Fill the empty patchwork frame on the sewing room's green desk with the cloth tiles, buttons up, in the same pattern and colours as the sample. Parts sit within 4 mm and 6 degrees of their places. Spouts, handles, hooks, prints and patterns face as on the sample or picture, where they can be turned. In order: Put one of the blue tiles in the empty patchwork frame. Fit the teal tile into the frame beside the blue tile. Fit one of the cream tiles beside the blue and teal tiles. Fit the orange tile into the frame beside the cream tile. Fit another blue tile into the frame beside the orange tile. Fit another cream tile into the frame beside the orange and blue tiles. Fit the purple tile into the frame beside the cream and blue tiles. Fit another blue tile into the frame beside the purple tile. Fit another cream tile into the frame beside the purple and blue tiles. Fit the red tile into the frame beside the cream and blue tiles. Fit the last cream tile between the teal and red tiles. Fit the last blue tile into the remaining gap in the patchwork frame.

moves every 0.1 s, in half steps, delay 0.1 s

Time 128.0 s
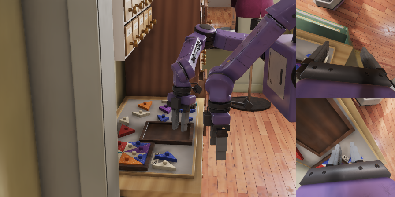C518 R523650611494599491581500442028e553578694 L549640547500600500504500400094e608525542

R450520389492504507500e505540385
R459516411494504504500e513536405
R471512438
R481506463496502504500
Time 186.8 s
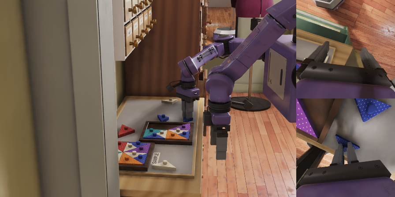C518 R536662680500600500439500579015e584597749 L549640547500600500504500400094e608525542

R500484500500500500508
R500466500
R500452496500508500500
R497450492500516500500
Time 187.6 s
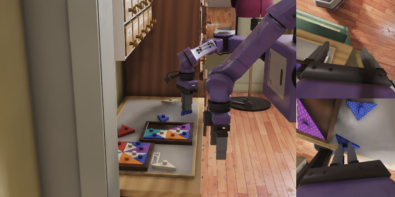C518 R534652677500600500459500591015e582593748 L549640547500600500504500400094e608525542

R480500453500592500500e460488469
R480498453500594500500e459486465
R480500453500596500500e463484463
R480498453500596500500e463482463
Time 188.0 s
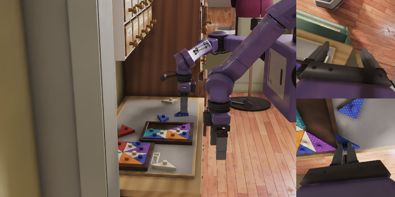C518 R531652669500600500513500599015e575592742 L549640547500600500504500400094e608525542

R481500455500596502500e465482462
R481500457500592502500e469482464
R485500463498578502500e473486466
R488500469498564500500
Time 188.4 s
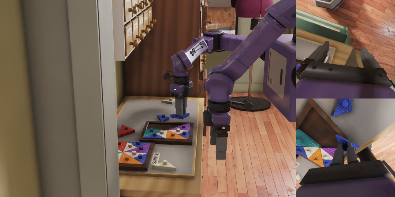C518 R527652661500600501566500575015e568588735 L549640547500600500504500400094e608525542

R492502479498544500500
R495508488500528500500
R498518494
R498522498
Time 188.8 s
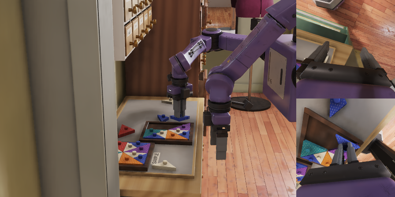C518 R526653658500600500583500556015e566586731 L549640547500600500504500400094e608525542

R500518500
hold
hold
hold
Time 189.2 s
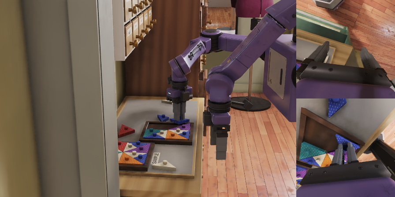C518 R526655657500600500584500555015e565587731 L549640547500600500504500400094e608525542

hold
R500504500
R500510500
R500514500
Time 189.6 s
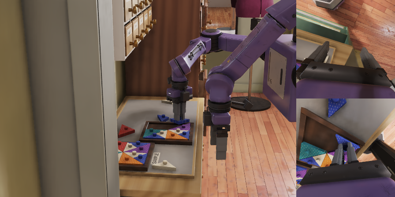C518 R526656657500600500584500555015e565587731 L549640547500600500504500400094e608525542

R500514500
R502514500
R502514500
R504512500
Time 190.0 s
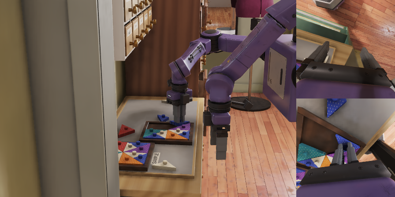C518 R526658657500600500584500555015e565588731 L549640547500600500504500400094e608525542

R502512502
R502508502
hold
hold
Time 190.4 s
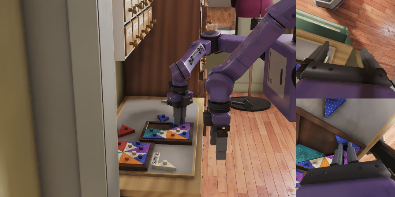C518 R526660658500600500583500555015e565589731 L549640547500600500504500400094e608525542

R500500500500502500510
R500498500500502500507
R500494500
R502490500
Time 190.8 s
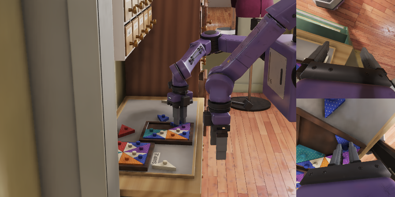C518 R526660658500600500584500554022e565589731 L549640547500600500504500400094e608525542

R502482500e502500504
R500476502
R499474512
R496478528500500500506
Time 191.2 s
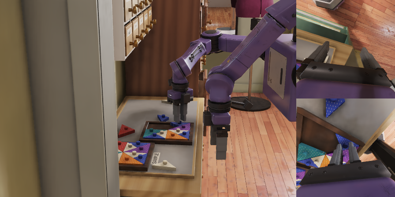C518 R527657658500600500584500554022e565589731 L549640547500600500504500400094e608525542

R494486557
R492494587500502500500
R491500623e565506567
R489500647500504500500e582514576
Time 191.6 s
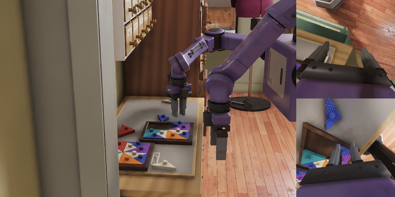C518 R525654669500600500584500554028e570587737 L549640546500600500504500400094e608525542

R488500661e590512572
R488500665502504498500e587508562
R486500665502504498500e580508550
R486500665e575508541
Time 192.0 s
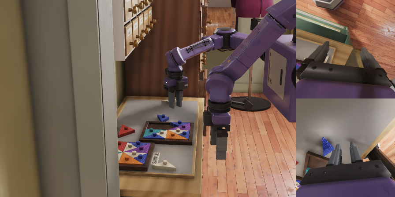C518 R523654697500600500585500552028e585589750 L549640547500600500504500400094e608525542

R486500663500504500500e566506531
R488500657e554504524
R490500637502504500500e539502515
R492500609e525502508
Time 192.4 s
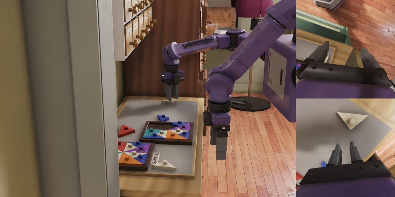C518 R521654726500600499586500550028e598591756 L549640547500600500504500400094e608525542

R493506573502502500500
R495510546
R498510522
hold
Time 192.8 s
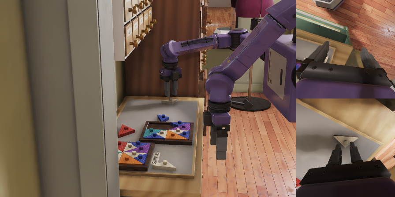C518 R520656739500600500587500549028e601591757 L549640547500600500504500400094e608525542

hold
hold
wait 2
R498514500
R498528500
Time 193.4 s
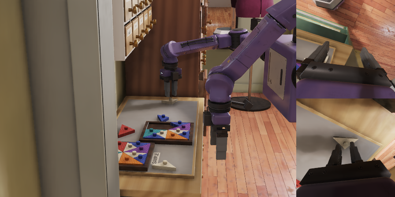C518 R519656740500600500587500549028e601591757 L549640547500600500504500400094e608525542

R498534500500498500500
R498526498
R500516500
hold
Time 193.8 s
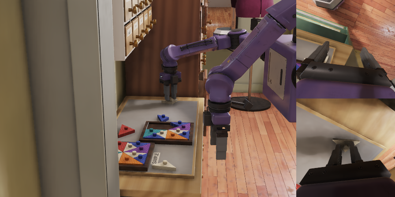C518 R519661740500600500587500550028e600592757 L549640547500600500504500400094e608525542

hold
R500500500500500502486
hold
hold
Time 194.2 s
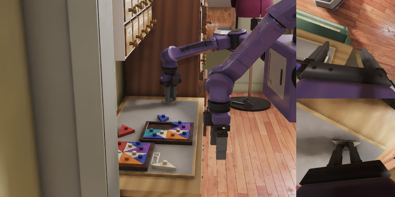C518 R519662740500600500587500550014e600592757 L549640547500600500504500400094e608525542

R500500498500500500497
hold
R500500500500500500508
hold
